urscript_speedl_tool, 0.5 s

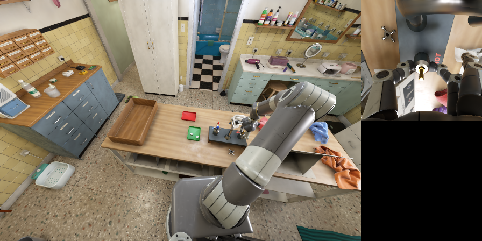R 488 812 529, 0 100 0, 17 0 99, 35, tips 0 -30 176, 30 103 173, 0 28 178, -30 104 172. Base. Camera 925, 0 77 63, 100 0 0

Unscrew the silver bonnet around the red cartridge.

speedl(in_tool([0.000, 0.000, -0.001, 0.00, 0.00, -0.76]), a=5)
rq_move(220)
set_thumb([0.000, 0.000, 0.000])
set_index([0.000, -0.005, 0.002])
set_middle([0.000, 0.000, 0.000])
set_ring([0.000, -0.018, 0.009])
set_base([0.000, 0.000, 0.000])
